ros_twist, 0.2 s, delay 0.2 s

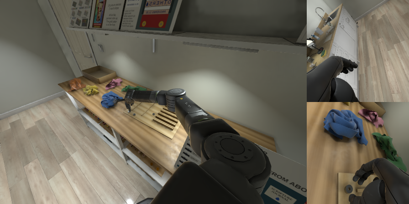R 651 -341 45, 0 0 -100, 95 -30 0, 28, tips 15 26 124, 23 68 126, 6 68 126, -10 40 66, -22 39 60. L 277 382 343, 0 0 -100, -87 -50 0, 96, tips 15 12 123, 21 -106 124, 4 -106 125, -13 -107 122, -28 -104 102. Base. Head -43 39. Camera 55 -58 621, 57 -54 -62, -68 -73 0

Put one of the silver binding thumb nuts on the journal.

right_twist: {linear: {x: -0.001, y: 0.015, z: -0.035}, angular: {x: 0.02, y: -0.02, z: 0.00}}
right_gripper: {position: 0.028}
right_thumb: {thumb_x: 0.000, thumb_y: 0.000, thumb_z: 0.000}
right_index: {index_x: 0.000, index_y: 0.000, index_z: 0.000}
right_middle: {middle_x: 0.000, middle_y: 0.000, middle_z: 0.000}
right_ring: {ring_x: 0.000, ring_y: 0.000, ring_z: 0.000}
right_little: {little_x: 0.000, little_y: 0.000, little_z: 0.000}
left_twist: {linear: {x: 0.000, y: 0.000, z: 0.000}, angular: {x: 0.00, y: 0.00, z: 0.00}}
left_gripper: {position: 0.096}
left_thumb: {thumb_x: 0.000, thumb_y: 0.000, thumb_z: 0.000}
left_index: {index_x: 0.000, index_y: 0.000, index_z: 0.000}
left_middle: {middle_x: 0.000, middle_y: 0.000, middle_z: 0.000}
left_ring: {ring_x: 0.000, ring_y: 0.000, ring_z: 0.000}
left_little: {little_x: 0.000, little_y: 0.000, little_z: 0.000}
cmd_vel: {linear: {x: 0.000, y: 0.000}, angular: {z: 0.00}}
head: {pan: 0.00, tilt: 0.00}
